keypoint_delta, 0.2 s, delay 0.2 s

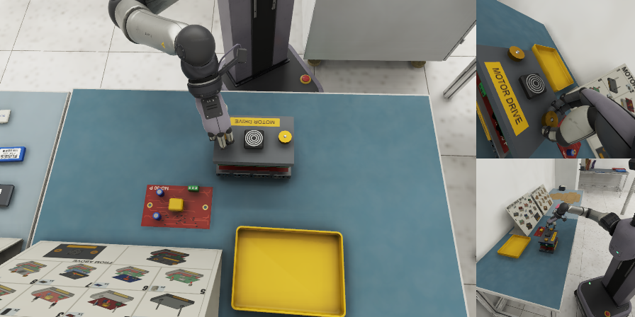R -61 653 311, -1 100 1, 26 1 -97, 19, tips 10 23 104, 20 55 105, 4 55 105, -9 35 48. Base. Camera 775, -4 93 36, 100 5 0

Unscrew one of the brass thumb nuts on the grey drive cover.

R499500502489500466515499529t505516495i498491498m500492497r500501499 B500500500
